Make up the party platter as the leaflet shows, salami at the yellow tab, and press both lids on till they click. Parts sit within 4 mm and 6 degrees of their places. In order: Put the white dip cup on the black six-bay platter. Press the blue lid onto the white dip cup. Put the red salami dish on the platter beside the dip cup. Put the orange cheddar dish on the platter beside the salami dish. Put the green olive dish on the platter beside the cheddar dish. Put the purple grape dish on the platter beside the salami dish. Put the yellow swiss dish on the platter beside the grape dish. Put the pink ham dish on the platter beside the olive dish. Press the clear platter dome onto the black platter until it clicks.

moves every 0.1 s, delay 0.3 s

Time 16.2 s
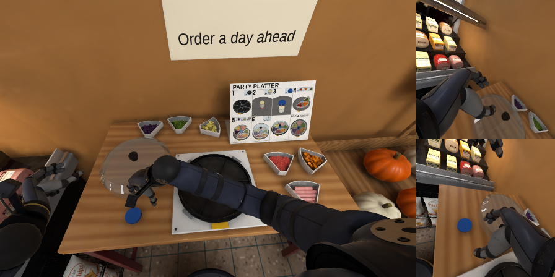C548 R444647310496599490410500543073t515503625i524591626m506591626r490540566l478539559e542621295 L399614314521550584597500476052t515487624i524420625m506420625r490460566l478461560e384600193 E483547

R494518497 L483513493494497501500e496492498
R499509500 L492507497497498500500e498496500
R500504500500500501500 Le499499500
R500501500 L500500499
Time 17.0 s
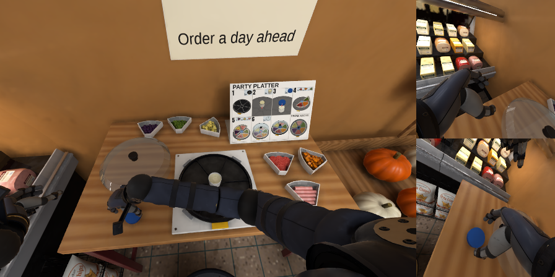C548 R433660306500600500403500523073t515503625i524591626m506591626r490540566l478539559e536621294 L383626308511564576599500485052t515487624i524420625m506420625r490460566l478461560e380593191 E483547

R501512501500500501500 L500500500
R501518501
R501519500
R501517500i500501500m500499500
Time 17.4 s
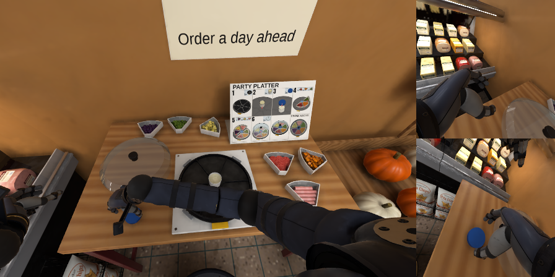C548 R433662306500600500403500523073t515503625i524591626m506591626r490540566l478539559e536621293 L383626308511564576599500485052t515487624i524420625m506420625r490460566l478461560e380593191 E483547

R501512500t500504500i500497500m500495500
R500507500
R500503500i500497500m500495500
R500501500t500504500i500496500m500495500
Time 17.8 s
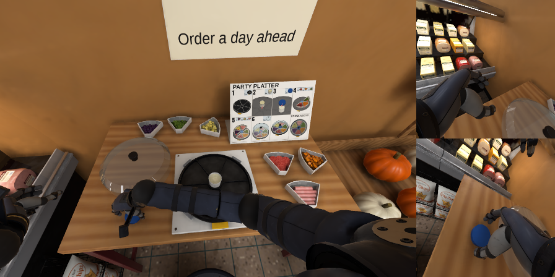C548 R433670306500600500403500523073t514503625i524591626m506591626r490540566l478539559e537622291 L383626308511564576599500485052t515487624i524420625m506420625r490460566l478461560e380593191 E483547

Rm500495500
Rt500504500i500496500m500495500
Rt500503500i500496500m500494500
Rt500499500i500496500m500498500
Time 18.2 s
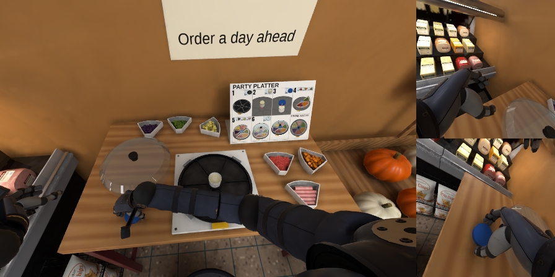C548 R433671306500600500403499523062t515508625i524586626m506584626r490540566l478539559e536623291 L383626308511564576599500485052t515487624i524420625m506420625r490460566l478461560e380593191 E483547

Ri500495500m500500499
Ri500495500
Ri500495500
R500496500i500498500
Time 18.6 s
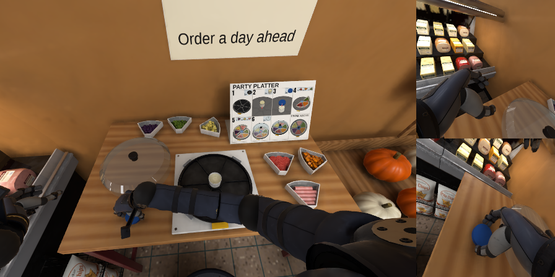C548 R433671306499600500403499523057t515508625i524581626m506580626r490540566l478539559e536623291 L383626308511564576599500485052t515487624i524420625m506420625r490460566l478461560e380593191 E483547

R500490500t501514499i499494499m500494499r500500498l501500499
R502479501500501500500t502528496i499489498m500488498r500500497l501500497
R504467501t503536492i498483496m500484496
R512461505500503500500t503536492i498481496m499482496r500500497l501500497
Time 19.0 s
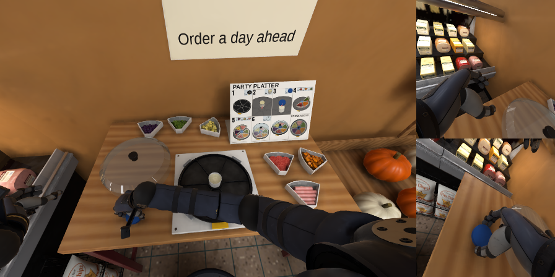C548 R433670306499600500403499523057t515507625i524578626m506580625r490540566l478539559e536622291 L383626308511564576599500485052t515487624i524420625m506420625r490460566l478461560e380593191 E483547

R523462509500506500500t502521493i499484497m499485497r500500497l500500498
R535471514500510500500t498486506i502505503m500504504r500500503l500500503
R545482518499513499500t497485508i502505504m501503505
R551492520499515499500t498488506i501503503m501502504
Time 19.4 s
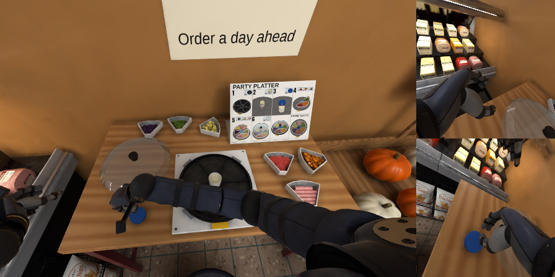C548 R437655308499600500404499527002t518544618i522560622m506562621r490540562l479539556e541621295 L383626308512564576599499485052t515487624i524420625m506420625r490460566l478461560e380593191 E483547

R553497521500515500500t499501502i500497501m500496501e545502498
R554501521500515500500t500506500i500494500m500494500
R553501522500515499500t500506500i500493500m500494500
R553501521499515499500t500506500i500493500m500494500
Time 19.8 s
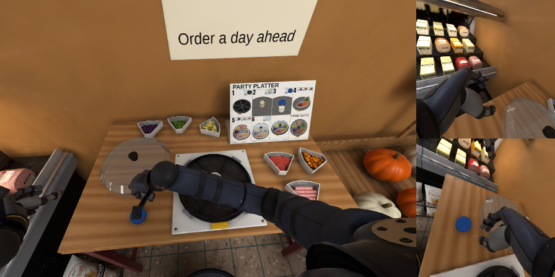C548 R457648316499600500411499545016t515532624i524562626m506563626r490540566l479539559e558623295 L383626308512564576599500485052t515487624i524420625m506420625r490460566l478461560e380593191 E483547

R553501521500515499500t500505500i500493500m500494500
R552503521500515499500t500505499i500495499m500494499
R552506521500515500500t501513496i498492497m500493497r500500499l500500499
R550508520500514500500t503524489i496487494m499488493r500500497l500500497
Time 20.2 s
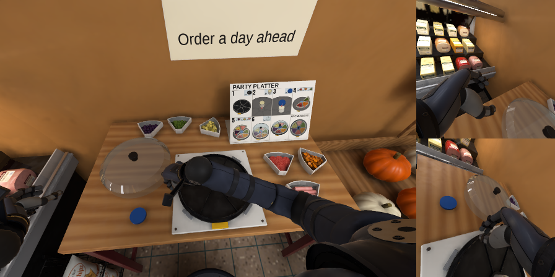C548 R481649325499600500424499565001t515539625i524555626m506556626r490540566l479539559e578622291 L383627308512564576599499485052t515487624i524420625m506420625r490460566l478461560e380593191 E483547

R545508518500513499500t503524489i497487495
R534505514500510499500t502515494i498492497m499493497r500500497l501501497
R522502509500507500500t501504498i500496498m499498499r500500497l501501498
R512501505t500501499i499499499m499500500r500500497l501501498
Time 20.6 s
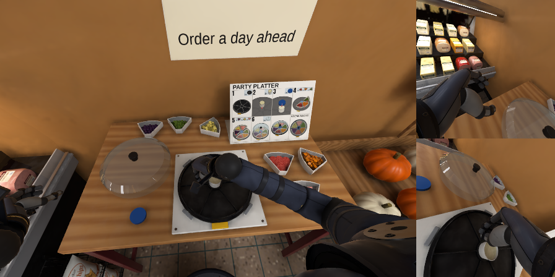C548 R503651334499600500440499580000t515545623i523551625m507551624r490540564l479539557e594619285 L383627308512564576599500485052t515487624i524420625m506420625r490460566l478461560e380593191 E483547

Rt500501499i500499500m499500500r500500497l500500498
Rr499501498l499500498
Rl499500500
Ri499498499r500501500l500500501
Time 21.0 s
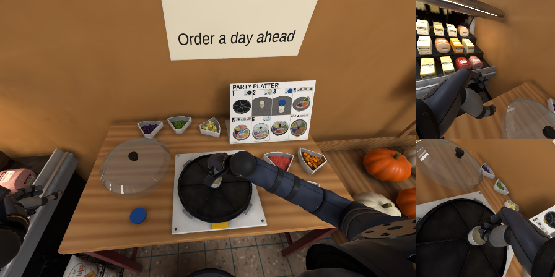C548 R512652337499600500447499585000t515543623i524551625m506551625r491540561l479540554e598617283 L383627308511564576599500485052t515487624i524420625m506420625r490460566l478461560e380593191 E483547

R497497498t500498501i500503501m500504501r500501501
R493492497500498500500t500481503i503518503m501520503r500500503l501499502
R486488494500496500500t501467502i501532502m501530502r500499504l501498503e492499511
R479486491500494500500t500465500i501530499m500529499r500500504l501498503e486501513
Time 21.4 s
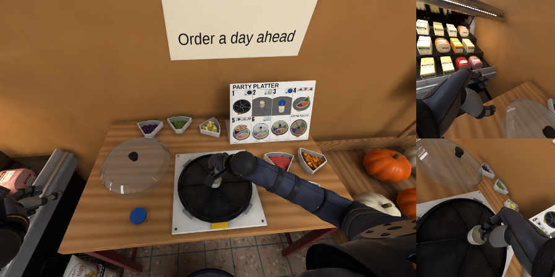C548 R512652337499600500447499585000t515542623i524551626m506552625r490541559l478540554e598617283 L383627308511564576599500485052t515487624i524420625m506420625r490460566l478461560e380593191 E483547

R472486488500492500500i499523498m500521498r500501503l500499502
R467487486500490499500i498513496r500500502l500500502
R464490485500489499500t500496499r500500502
R462495484499488500500
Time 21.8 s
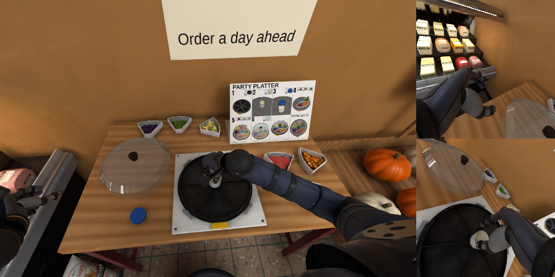C548 R504647334499600500441499581057t515509626i526581629m506583626r490541564l479538557e592618288 L383626308511564576599500485052t515487624i524420625m506420625r490460566l478461560e380593191 E483547

R461499483499488500500r500500501l500501501
R460500483500488500500
R460500483500488501500
R460500483500487501500
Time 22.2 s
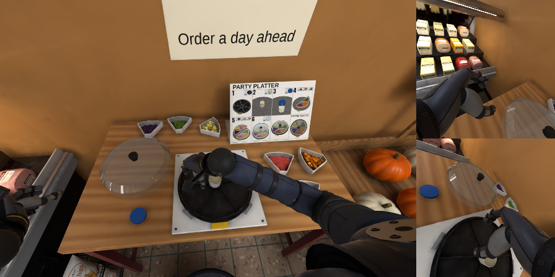C548 R488643327500600500428500570072t515503624i524590626m506590626r490541566l479538559e578621293 L383626308511564576599500486052t515487624i524420625m506420625r490460566l478461560e380593191 E483547

R461500483500487500500
R461501483500488500500
R460502483500488501500
R460504483500488501500
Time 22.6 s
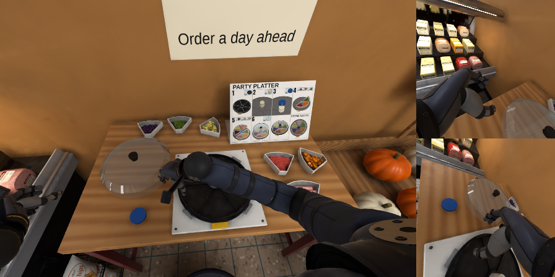C548 R470643320500600500416500554072t515503624i524590626m506590626r490541566l478539560e564622296 L383626308511564576599500486052t515487624i524420625m506420625r490460566l478461560e380593191 E483547

R463509483500489500500
R465515485500490500500
R470520487500491501500
R477522490500492501500
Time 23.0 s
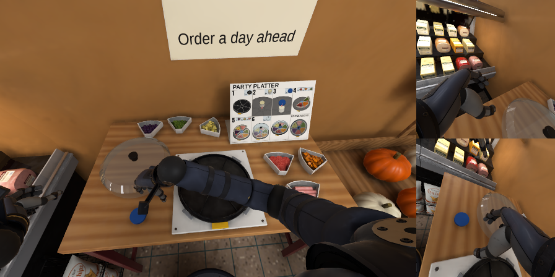C548 R453645312501600500407501538072t515503624i524590626m506590626r490541566l478539560e549621297 L383626308511564576599500486052t515487624i524420625m506420625r490460566l478461560e380593191 E483547

R484521493500495501500
R489519495500497501500
R494516497500498500500
R498511498
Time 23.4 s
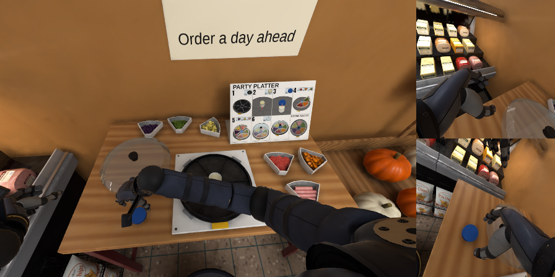C548 R440654307501600500403501525072t515503624i524590626m506590626r490541566l478539560e541621295 L383626308511564576599500486052t515487624i524420625m506420625r490460566l478461560e380593191 E483547

R500506499
hold
hold
R501500500
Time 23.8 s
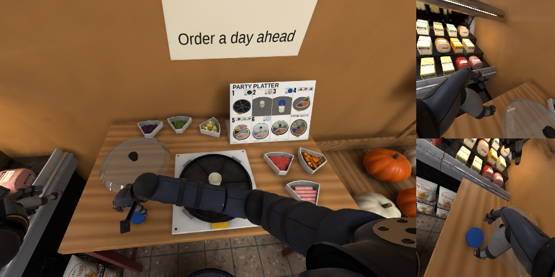C548 R438660306501600500403501523072t515503624i524590626m506590626r490541566l478539560e540622293 L383626308511564576599500485052t515487624i524420625m506420625r490460566l478461560e380593191 E483547

R501504500
R500508500
R501514500501500501500
R501519499
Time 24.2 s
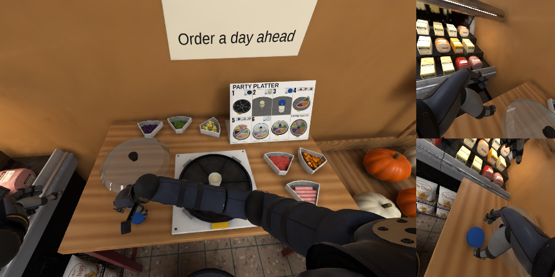C548 R438661306501600500403501523072t515503624i524590626m506590626r490541566l478539560e540622293 L383626308511564576599500485052t515487624i524420625m506420625r490460566l478461560e380593191 E483547

R501519499
R500515500t500505500i500497500m500496500
R500509500i500496500m500495500
R500505500t500505500i500496500m500495500
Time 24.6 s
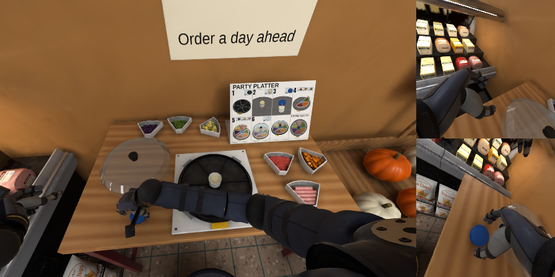C548 R438668306500600500403500523072t515503624i524590626m506590626r490541566l478539560e541624291 L383626308511564576599500485052t515487624i524420625m506420625r490460566l478461560e380593191 E483547

Rt500505500i500496500m500495500
Rt500505500i500496500m500495500
Rt500505500i500496500m500495500
Rt500504500i500496500m500495500
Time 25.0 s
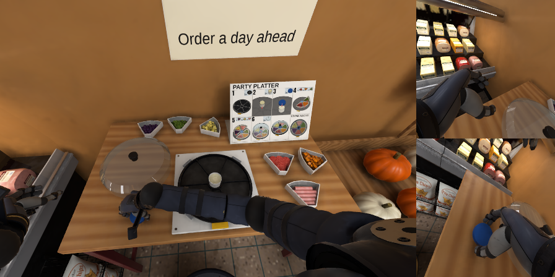C548 R438671306500600501403500523061t515509624i524586626m506585626r490541566l478539560e541624290 L383626308511564576599500485052t515487624i524420625m506420625r490460566l478461560e380593191 E483547

Rt500499500i500495500m500500499
Ri500495500
Rt500501500i500500499m500499500
Rt501515499i500496499m500493499r500500499l500500499
